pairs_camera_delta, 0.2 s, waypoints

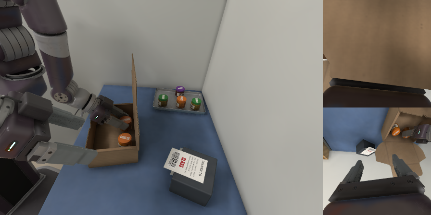R -156 59 319, 53 36 77, -53 -57 63, 84. L -143 52 632, 70 47 53, -16 -62 77, 46. Base. Camera 497, 8 -78 -62

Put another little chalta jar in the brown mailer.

R: position x=+0 y=+0 z=+0 rotation rx=-0.1 ry=-0.1 rz=+0.1 | L: position x=-1 y=+7 z=+5 rotation rx=+0.0 ry=+0.0 rz=+0.1 grip=+13 | base forward=+0 left=+0 turn_left=+0.0
